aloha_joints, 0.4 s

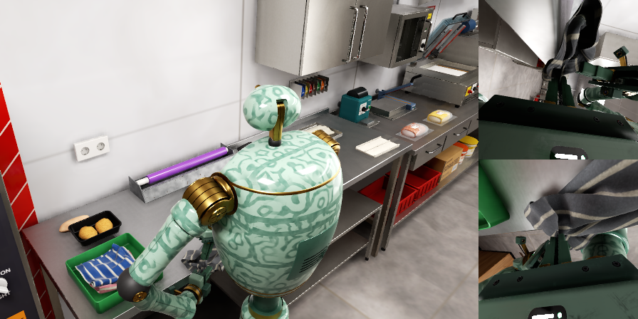R joints 18 8 -63 103 59 -100 -80, 255 79 52, -1 38 -93, -4 -93 -38, 3. L joints 21 44 -102 85 32 57 56, 219 88 12, 45 -89 -8, 3 -8 100, 4. Torso joints 568. Base. Camera -669 768 1105, 64 -59 -48, -67 -75 3
[0.364, 0.762, -1.787, 1.482, 0.566, 0.992, 0.972, 0.04, 0.313, 0.133, -1.093, 1.793, 1.037, -1.748, -1.405, 0.03, 0.568, 0.000, 0.000, 0.000]

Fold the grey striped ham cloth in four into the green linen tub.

[0.364, 0.781, -1.783, 1.520, 0.578, 0.972, 0.965, 0.05, 0.316, 0.133, -1.091, 1.819, 1.053, -1.780, -1.379, 0.05, 0.568, 0.000, 0.000, 0.000]
